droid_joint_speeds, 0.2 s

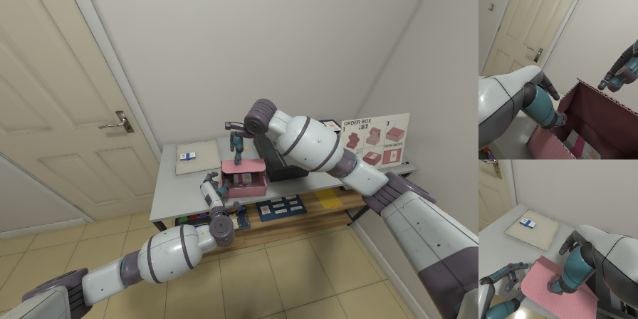R joints 69 32 -58 110 48 -83 55, 665 19 221, -16 18 -97, 97 22 -11, 50, tips 21 10 153, 21 106 154, 9 55 93. L joints 34 35 -66 117 -53 -85 151, 616 85 112, 90 -28 -34, -39 -87 -31, 22, tips 22 -28 153, 23 -87 154, 9 -55 92. Torso joints 538. Base. Head 0 45. Camera 149 0 699, 71 0 -70, 0 -100 0

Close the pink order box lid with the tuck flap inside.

[-0.01, 0.00, -0.01, -0.01, 0.00, 0.01, 0.00, 0.58, 0.000, 0.000, 0.000, 0.000, 0.000, 0.000, 0.000, 0.000, 0.000, -0.09, 0.09, -0.07, 0.25, -0.07, -0.16, -0.05, 0.84, -0.002, -0.008, 0.001, -0.001, 0.005, 0.000, 0.000, 0.000, 0.000, 0.004, 0.000, 0.000, 0.00, 0.00, 0.00]
